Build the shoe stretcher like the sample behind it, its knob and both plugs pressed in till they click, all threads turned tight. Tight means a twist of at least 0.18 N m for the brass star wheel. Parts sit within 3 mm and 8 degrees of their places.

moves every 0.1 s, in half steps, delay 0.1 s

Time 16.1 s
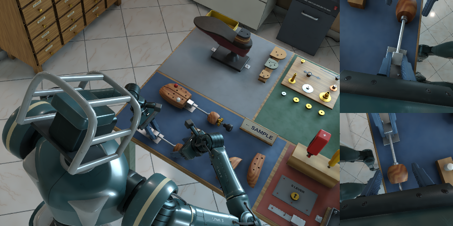C555 R526812430454582534561501579070e572775338 L507820444547582466441500419022e407789461

R475458555468548506500
R470480557464556507500 L497496501
R468494557462562506500 L492474504
R471498554465564505500 L485448507
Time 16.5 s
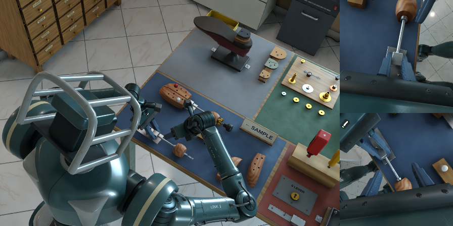C555 R520804441461588528584521550070e571774355 L506819444546582466441500419022e407789461

R472500550467566504500 L467436516
R476502547468566502500 L448436522e459478515
R476502547470566500500 L437440525
R476500547473568499500 L434444526
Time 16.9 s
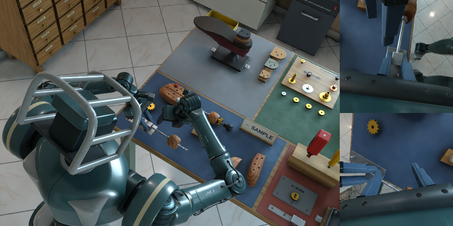C555 R514805452471594521596529499070e564774373 L498807448546582466441500419022e402785464

R476500547473570497500 L433446528
R476500547474570495500 L433448528
R476502547479570495500 L433450528
R475502549481570494500 L433450528
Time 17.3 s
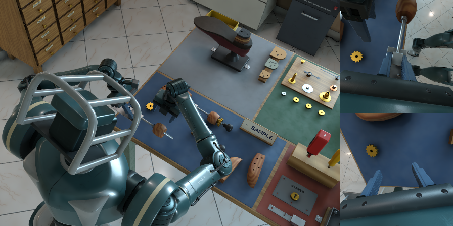C555 R509805462482598513582522447070e554771388 L484796454546582466441500419022e390778466

R472500550482570492500 L433450528
R472502552484570490500 L433450528
R470504555487570489500 L431450527
R472508558489564488500 L433450528
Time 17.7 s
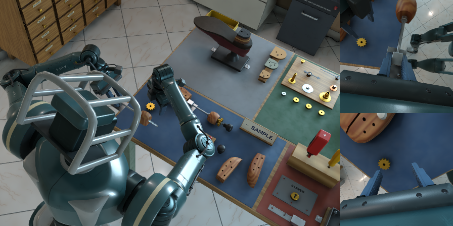C555 R502806473493600505545507411070e540766402 L469785460546582466441500419022e377770466

R476520545493548489500 L433448528499502497500
R485530526496530492500 L433450528
R496522511499514497500 L441456524500500500500
R501508504 L453464520
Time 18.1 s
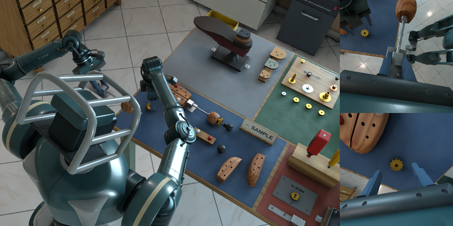C555 R498810481500600499515499401070e523761411 L453774466546582466440500420022e363759462

L473478512
L490492505
hold
hold
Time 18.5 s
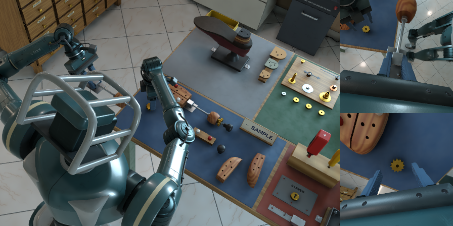C555 R498811481500600500515500401070e523761410 L449771468546582466441500420022e361757461

R494524498500500500480
R491546495
R493552496
R499544497
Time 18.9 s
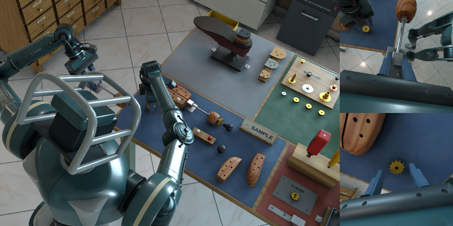C555 R497817481500600499514499401054e522763410 L449771468546582466441500420022e361757461

R498526499
R500510500
hold
hold
R500500500500500500460
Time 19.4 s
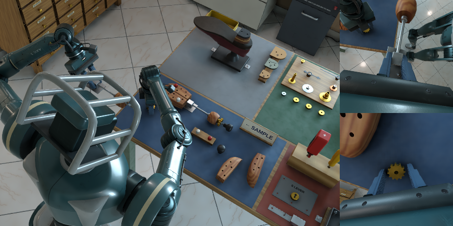C555 R497822481500600500514500401050e521766409 L450771468546582466441500420022e361757461

R500500500500500500460
R500498500500500500460
hold
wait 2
R500500500500500500460
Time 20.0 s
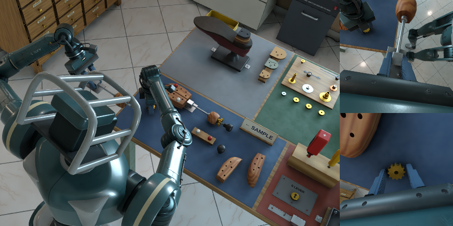C555 R497821481500600499514499401038e521766409 L450771468546582466441500420022e361757461

R500500500500500500466
R501496498
R504478493503494503500
R512456485504484506500
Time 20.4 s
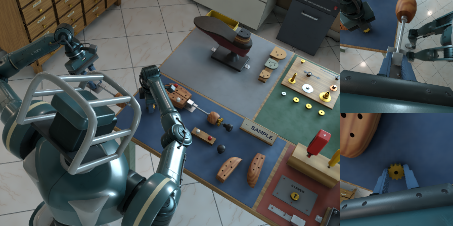C555 R497821480500600499514499401033e521766409 L450771468546582466441500420022e361757461

R524454468509464510500
R535462455514444515500e593530445
R539472448519436517500
R539476448522432516500
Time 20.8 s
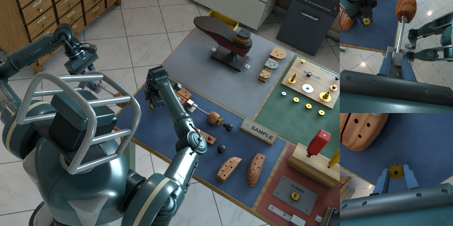C555 R501812475492599506538509408033e536769403 L449771468546582466441500420022e361757461

R535482453525432513500
R532482456528434512500
R532484456530434510500
R531482458533434507500
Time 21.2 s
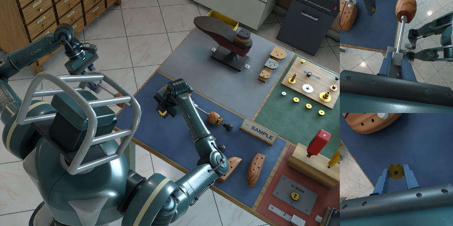C555 R510808464476595518575530441033e553773387 L450771468546582466441500420022e361757461

R530484462536436506500
R530482462539438505500
R528484461542440502500
R527484463545442498500
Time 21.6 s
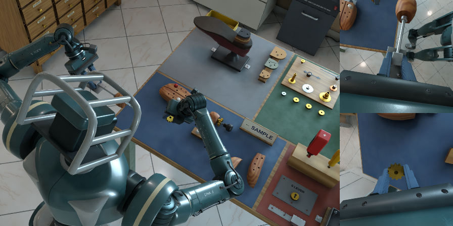C555 R517804456461587529590544491033e564776371 L450771468546582466441500420022e361757461

R527482463547442497500
R529482464550444496500e514512427 L503498499
R529482464551448494500e508514429 L525502489
R527482463553450493500 L549506479
